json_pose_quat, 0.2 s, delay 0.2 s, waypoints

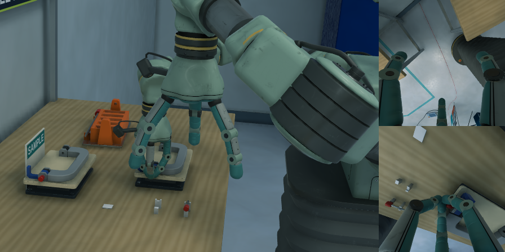R 519 -271 58, -1 0 -100, 1 -100 0, 0, tips 0 -7 147, 7 4 147, -6 4 147. L 380 301 326, 0 0 -100, 0 -100 0, 142, tips 0 82 147, 71 -41 147, -71 -41 147. Base. Camera 305 1169 647, 8 -95 -30, -99 -11 6
{"right": {"position": [0.519, -0.271, 0.058], "rotation": [0.001, -1.000, -0.007, 0.003], "gripper": 0.000, "thumb": [0.000, -0.007, 0.147], "index": [0.007, 0.004, 0.147], "middle": [-0.006, 0.004, 0.147]}, "left": {"position": [0.380, 0.301, 0.326], "rotation": [0.000, -1.000, 0.000, 0.001], "gripper": 0.142, "thumb": [0.000, 0.082, 0.147], "index": [0.071, -0.041, 0.147], "middle": [-0.071, -0.041, 0.147]}, "base": [0.000, 0.000, 0.000]}

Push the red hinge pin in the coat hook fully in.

{"right": {"position": [0.519, -0.273, 0.058], "rotation": [0.000, -1.000, -0.007, 0.003], "thumb": [0.000, -0.004, 0.146], "index": [0.002, 0.001, 0.144], "middle": [-0.002, 0.001, 0.144]}}
